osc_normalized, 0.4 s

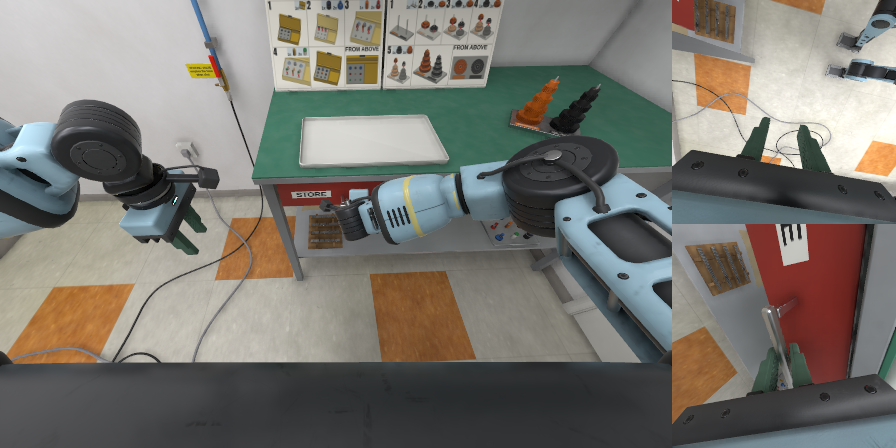R 648 -79 722, 75 -18 -63, 65 3 76, 17. L 433 269 877, -1 0 -100, -100 -3 1, 39. Base. Head 0 54. Camera 206 0 1240, 58 0 -81, 0 -100 0

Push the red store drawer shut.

[-0.008, -0.002, 0.000, 0.000, 0.000, 0.000, 0.33, 0.000, 0.000, 0.000, 0.000, 0.000, 0.000, 0.29, 0.000, 0.000, 0.000, 0.000, 0.000]
